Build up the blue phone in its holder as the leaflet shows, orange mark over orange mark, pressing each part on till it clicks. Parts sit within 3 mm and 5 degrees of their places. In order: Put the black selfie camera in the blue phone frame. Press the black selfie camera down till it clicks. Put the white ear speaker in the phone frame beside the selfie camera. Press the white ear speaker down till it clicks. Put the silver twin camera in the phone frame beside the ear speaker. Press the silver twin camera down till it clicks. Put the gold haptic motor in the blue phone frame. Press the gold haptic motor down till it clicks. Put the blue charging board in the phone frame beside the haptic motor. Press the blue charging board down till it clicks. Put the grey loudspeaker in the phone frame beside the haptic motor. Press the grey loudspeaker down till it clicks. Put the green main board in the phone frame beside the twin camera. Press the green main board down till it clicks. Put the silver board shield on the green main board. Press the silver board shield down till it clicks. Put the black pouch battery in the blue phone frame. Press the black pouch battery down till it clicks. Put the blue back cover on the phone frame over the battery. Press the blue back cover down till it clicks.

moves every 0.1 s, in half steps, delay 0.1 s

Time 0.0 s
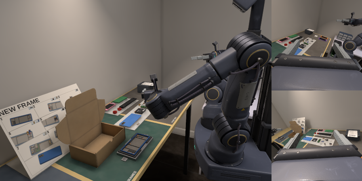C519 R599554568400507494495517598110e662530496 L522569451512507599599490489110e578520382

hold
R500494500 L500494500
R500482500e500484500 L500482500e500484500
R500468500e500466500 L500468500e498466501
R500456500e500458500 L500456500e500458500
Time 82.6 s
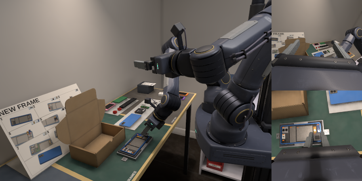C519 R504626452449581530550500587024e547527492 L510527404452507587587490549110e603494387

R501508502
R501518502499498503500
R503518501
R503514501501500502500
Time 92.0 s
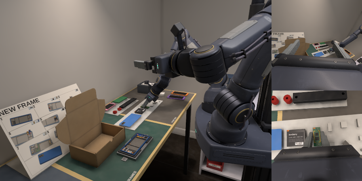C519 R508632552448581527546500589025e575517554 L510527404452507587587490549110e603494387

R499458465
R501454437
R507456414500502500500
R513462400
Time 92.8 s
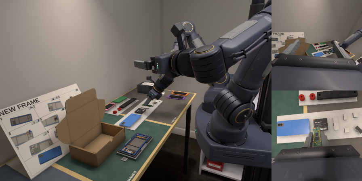C519 R512617519448581528547500588025e573507536 L510527404452507587587490549110e603494387

R512492392
R504494394
R496496397
R485498396498500501500e452524439
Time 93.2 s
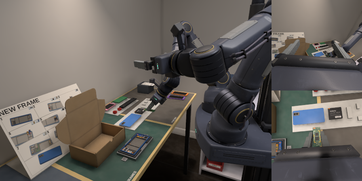C519 R513616492449581529548499588025e564509522 L510527404452507587587490549110e603494387

R476500396e451530437
R466502399
R459504402500500500500
R454506407500502500500
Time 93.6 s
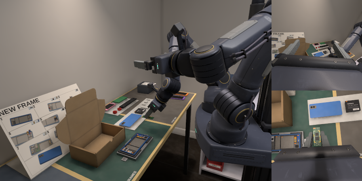C519 R507616472449581529548500588025e554516508 L510527404452507587587490549110e603494387

R450508407
R449512409
R448516407
R454520411
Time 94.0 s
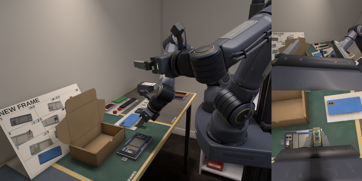C519 R495619452449581529549499587025e547527492 L510527404452507587587490549110e603494387

R461524412
R473528431499500503500
R486526453
R497518479
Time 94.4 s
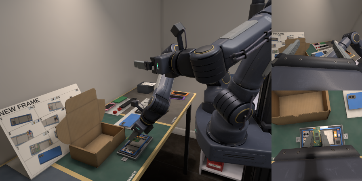C519 R488625435449581530550499587025e544538479 L510527403452507587587490549110e603494387

R499510494
R500504500
hold
hold
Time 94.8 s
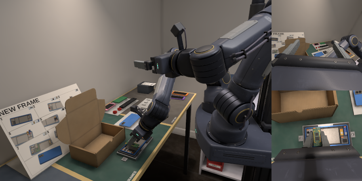C519 R487627433449581529549500587025e544539478 L510527404452507587587490549110e603494387

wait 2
R504498503
hold
R502498504
hold
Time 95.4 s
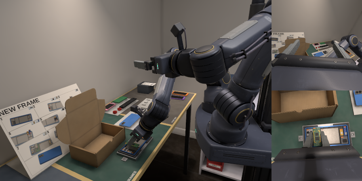C519 R487627433449581529549500587025e544539478 L510527404452507587587490549110e603494387

hold
hold
R503510501499500498500
R503518501
R501518502
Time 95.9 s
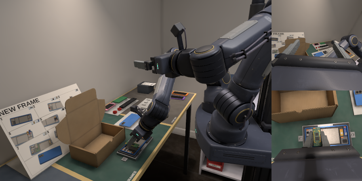C519 R487629433450581529549500587025e543541478 L510527404452507587587490549110e603494387

R501512502500500500500
R504508503
hold
R503500501
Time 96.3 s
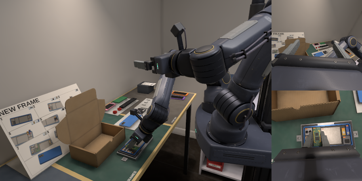C519 R487631433450581529549500587025e543542477 L510527404452507587587490549110e603494387

R503500501500500500505
hold
hold
hold
